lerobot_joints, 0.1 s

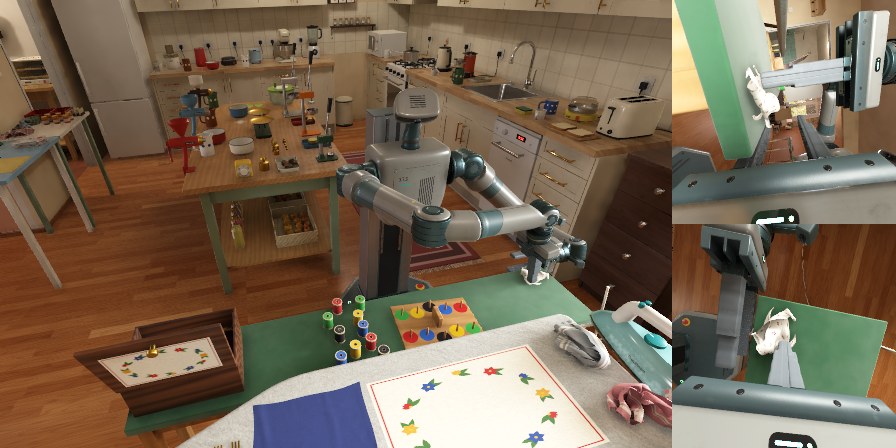R joints 95 -9 -91 81 -85 79 -1, 526 244 815, 1 17 -99, 100 2 1, 0. L joints 4 48 -2 110 136 -74 16, 447 229 824, 0 -100 1, 0 1 100, 50. Torso joints 523. Base. Camera 1242 -607 1633, -82 21 -54, 27 96 -3
{"right_j1.pos": 95.3, "right_j2.pos": -9.3, "right_j3.pos": -91.2, "right_j4.pos": 80.6, "right_j5.pos": -85.2, "right_j6.pos": 79.0, "right_j7.pos": -1.1, "right_grip.pos": 0, "left_j1.pos": 3.9, "left_j2.pos": 47.7, "left_j3.pos": -1.7, "left_j4.pos": 110.4, "left_j5.pos": 136.1, "left_j6.pos": -74.1, "left_j7.pos": 16.4, "left_grip.pos": 39, "t1.pos": 523.0, "forward.pos": 0.0, "left.pos": 0.0, "turn_left.pos": 0.0}

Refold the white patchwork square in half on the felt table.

{"right_j1.pos": 95.2, "right_j2.pos": -9.2, "right_j3.pos": -91.3, "right_j4.pos": 82.1, "right_j5.pos": -85.3, "right_j6.pos": 78.8, "right_j7.pos": 0.2, "right_grip.pos": 0, "left_j1.pos": 3.9, "left_j2.pos": 47.8, "left_j3.pos": -1.7, "left_j4.pos": 110.4, "left_j5.pos": 136.1, "left_j6.pos": -74.0, "left_j7.pos": 16.4, "left_grip.pos": 39, "t1.pos": 522.8, "forward.pos": -0.1, "left.pos": 0.0, "turn_left.pos": 0.0}
